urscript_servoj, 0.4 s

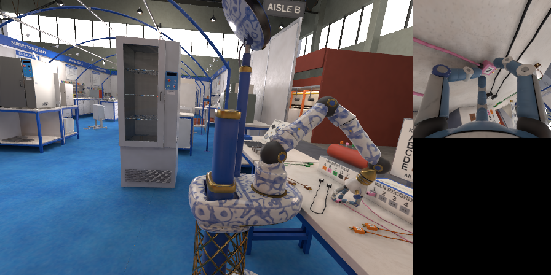R joints -18 45 -37 109 54 66 -165, 456 26 866, -16 43 -89, -36 81 46, 27, tips 0 -10 133, 28 16 146, -20 11 147. Torso joints 540. Base. Camera -327 -796 1325, 11 97 -20, 99 -10 6
servoj([-0.3126, 0.7852, -0.6437, 1.8991, 0.9434, 1.1475, -2.8798])
rq_move(206)
set_thumb([0.000, -0.010, 0.133])
set_index([0.028, 0.016, 0.146])
set_middle([-0.020, 0.011, 0.147])
set_torso([0.540])
set_base([0.000, 0.000, 0.0000])

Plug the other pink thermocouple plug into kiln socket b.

servoj([-0.3096, 0.7938, -0.6394, 1.8992, 0.9523, 1.1394, -2.8883])
rq_move(212)
set_thumb([0.000, -0.009, 0.132])
set_index([0.024, 0.014, 0.147])
set_middle([-0.015, 0.008, 0.146])
